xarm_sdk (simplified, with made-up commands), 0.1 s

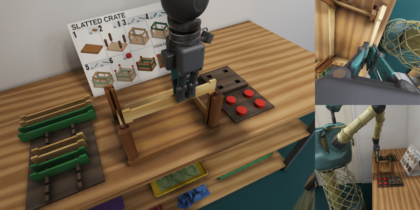R 498 -102 1012, 0 0 -100, -97 26 0, 6. Base. Camera 213 162 1361, 60 -37 -71, -60 -79 -9
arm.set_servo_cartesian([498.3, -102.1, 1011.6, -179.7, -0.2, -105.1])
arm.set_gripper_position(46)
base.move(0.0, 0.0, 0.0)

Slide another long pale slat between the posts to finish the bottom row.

arm.set_servo_cartesian([497.7, -102.5, 1001.2, -179.8, -0.2, -105.1])
arm.set_gripper_position(2)
base.move(0.1, 0.0, 0.0)
